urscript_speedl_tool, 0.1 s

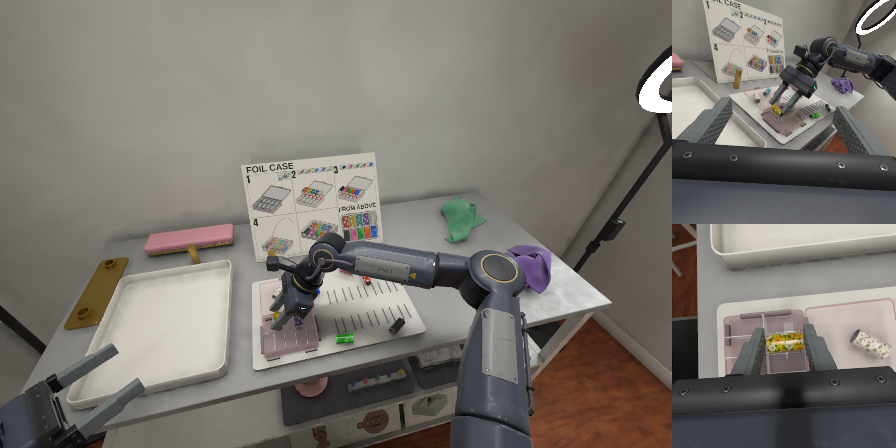R -142 595 412, -57 81 -13, -22 0 97, 40. L -331 447 214, 61 7 79, 78 -25 -58, 110. Base. Camera 1414, 0 61 79, 100 0 0

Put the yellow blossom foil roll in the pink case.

speedl(in_tool([-0.007, -0.001, 0.018, 0.02, -0.04, 0.01]), a=5) # right
rq_move(138) # right
speedl(in_tool([0.000, 0.000, 0.000, 0.00, 0.00, 0.00]), a=5) # left
rq_move(0) # left
set_base([0.000, 0.000, 0.00])
